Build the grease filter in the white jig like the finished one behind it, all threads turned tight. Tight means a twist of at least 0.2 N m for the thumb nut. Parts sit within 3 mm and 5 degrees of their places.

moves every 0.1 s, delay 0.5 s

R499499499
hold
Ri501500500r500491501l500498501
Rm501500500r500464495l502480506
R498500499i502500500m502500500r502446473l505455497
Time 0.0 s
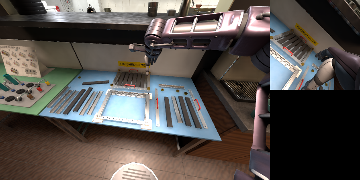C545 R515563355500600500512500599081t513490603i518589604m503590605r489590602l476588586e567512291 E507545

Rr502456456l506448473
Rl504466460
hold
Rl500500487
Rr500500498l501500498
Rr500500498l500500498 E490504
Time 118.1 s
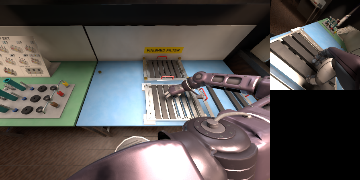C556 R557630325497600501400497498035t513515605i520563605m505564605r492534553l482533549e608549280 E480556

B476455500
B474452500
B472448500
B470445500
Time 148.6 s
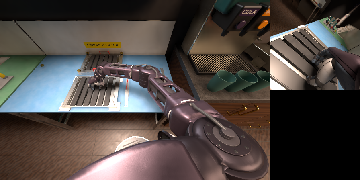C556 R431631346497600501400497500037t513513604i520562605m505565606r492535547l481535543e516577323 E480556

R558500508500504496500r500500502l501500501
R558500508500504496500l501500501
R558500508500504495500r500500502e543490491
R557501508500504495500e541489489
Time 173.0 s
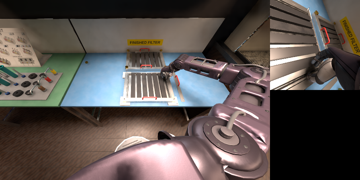C556 R555627366522597494442518579026t513520604i520558605m506559605r492534555l482533550e596559299 E480556

hold
R510501501499493500500t500504500i499499500m499498500
R523502502497484499500t501517495i499492498m499492497r500500499l500500499
R534503504497478499500t500507498i499497499m500497499r500499500l500499500
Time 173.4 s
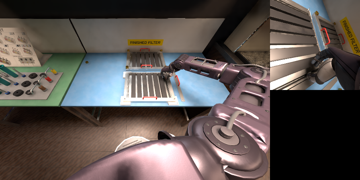C556 R555627366522597494442518579026t513520604i520558605m506559605r492534555l482533550e597559299 E480556

R539503504496475499500t502520493i499490498m500490497r500500498l500500499
R540503504496473499500t500499501i500501501m500500501r500500501l500500501
R537502505497473499500t501510497i499495499m500494499r500500499l500501499
R530502504498478500500t498485505i501506502m500506503r500500502l500500501
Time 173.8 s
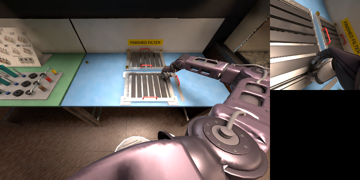C556 R558627367523597494437519575024t513522604i520558605m505558605r492534555l482533550e597559299 E480556

R522502502498484500500m500505502r500500501
R511501500499491499500
hold
hold
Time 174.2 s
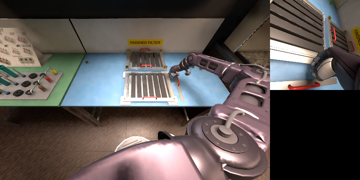C556 R574629369525597498415523548003t514536601i519551604m505551603r492534554l482533549e597559299 E480556

R499499500
hold
hold
R501506499
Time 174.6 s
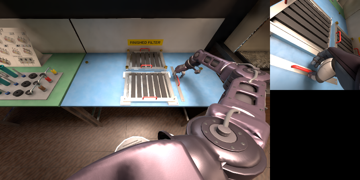C556 R582630370525597500408524530020t512523605i520556605m505556605r492534555l482533550e594562302 E480556

R503512499
R504514499
R503513500
R503513499
